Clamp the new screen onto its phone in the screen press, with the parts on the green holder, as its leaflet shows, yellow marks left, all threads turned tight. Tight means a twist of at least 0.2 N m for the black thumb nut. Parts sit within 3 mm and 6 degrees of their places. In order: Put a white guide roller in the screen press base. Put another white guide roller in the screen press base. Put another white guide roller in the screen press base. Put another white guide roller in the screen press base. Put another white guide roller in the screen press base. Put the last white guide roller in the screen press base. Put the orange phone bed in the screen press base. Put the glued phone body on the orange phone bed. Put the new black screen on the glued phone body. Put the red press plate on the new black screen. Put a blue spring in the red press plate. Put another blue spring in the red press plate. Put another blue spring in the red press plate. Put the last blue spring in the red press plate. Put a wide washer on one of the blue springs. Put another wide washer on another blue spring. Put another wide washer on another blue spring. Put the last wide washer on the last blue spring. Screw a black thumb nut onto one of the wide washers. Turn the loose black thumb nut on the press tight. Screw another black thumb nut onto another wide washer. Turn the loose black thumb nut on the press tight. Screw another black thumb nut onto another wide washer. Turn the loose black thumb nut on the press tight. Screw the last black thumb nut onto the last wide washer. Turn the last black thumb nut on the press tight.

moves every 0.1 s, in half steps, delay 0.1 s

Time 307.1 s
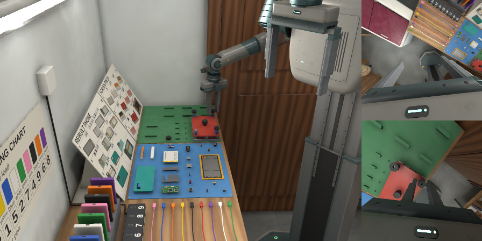C527 R535700655500600500590500544030e613605674 L559576436500600500438500579128e628524389

R502498500500620500500
R502498500500630500500e529590436
R502498500500632500500
R502498500500634500500e516592427
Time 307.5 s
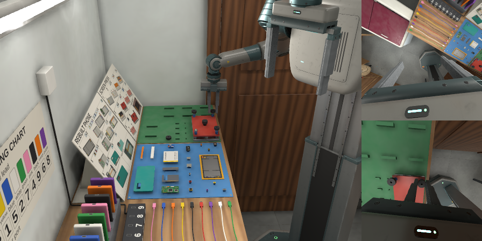C527 R535700655500600500596500473026e619621663 L559576436500600500438500579128e628524389

R500498500500632502500
R500498500500632502500e502590420
R500498500500632502500
R500498500500632502500e486588411
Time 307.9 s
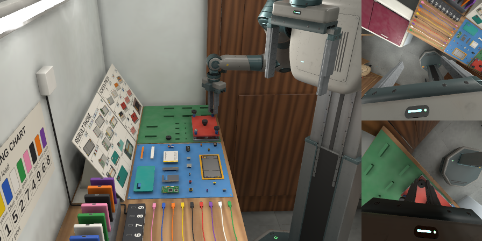C527 R535700655501600500555500416026e620633653 L559576436500600500438500579128e628524389

R500500502500632502500
R498500502500632502500e469580407
R500500502500628500500
R500500502500624500500e470548439
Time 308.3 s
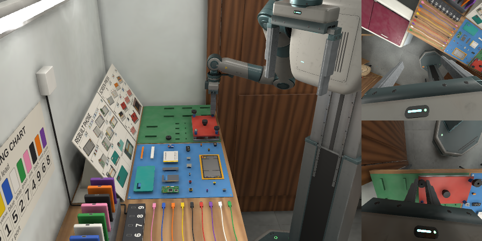C527 R535700655500600500476500403025e617648637 L559576436500600500438500579128e628524389

R500500502500622500500e482526467
R500500502500620500500e492508492
R500500502500620500500e498500500
R501500504500620500500e498500500
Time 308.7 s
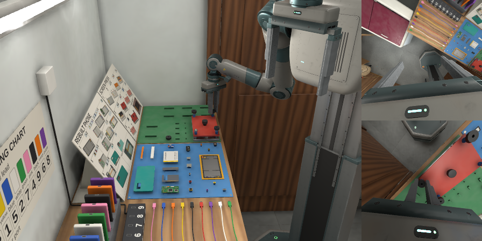C527 R535700654500600500415500447024e613655629 L559576436500600500438500579128e628524389

R501500504500620500500e499498504
R501500504500620500500e499498504
R503500503500620500500e498500500
R503500503500620500500e495504495
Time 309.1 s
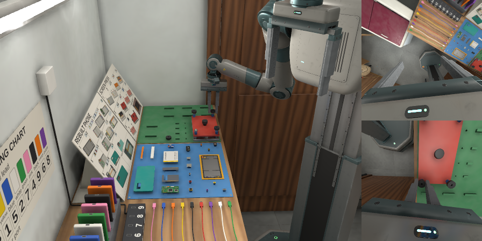C527 R535700654500600500402500519024e613654629 L559576436500600500438500579128e629524389

R503500503500614500500e495502497
R502500502500580500500e498500500
R502500502500542500500
hold
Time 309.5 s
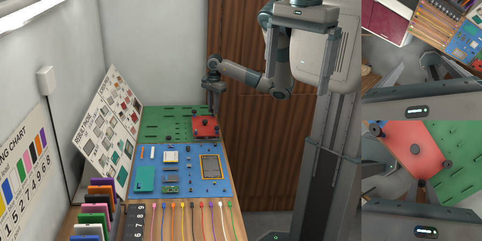C527 R535700655500600500434500575024e613655628 L559576436500600500438500579128e629524389

hold
hold
R502500502500546500500e495504495
R502500502500584500500
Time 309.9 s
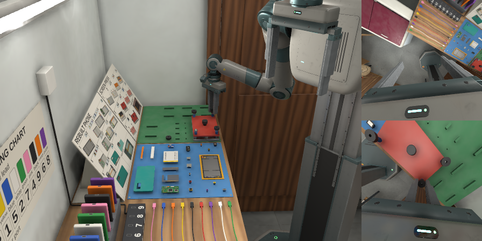C527 R535700655500600500439500579024e613655628 L559576436500600500438500579128e628524389

R502500502500580500500
R500500502500546500500
hold
R500500502
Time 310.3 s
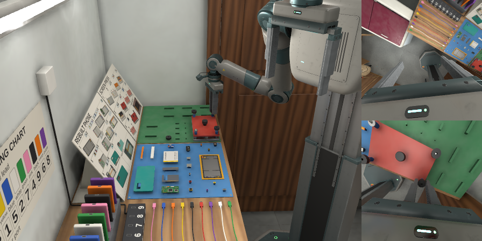C527 R535700655500600500473500596026e610658624 L559576436500600500438500579128e628524389

hold
R500500502500502500510
hold
R500498502
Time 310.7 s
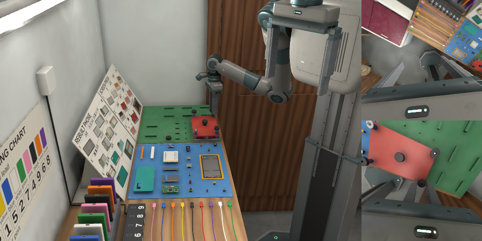C527 R535700655500600500475500597036e610658624 L559576436500600500438500579128e628524389

R502478500500498500500e508486525
R500456498500492500503e513468550
R487430489500484500500e507450585
R467418473500480500500e489436605
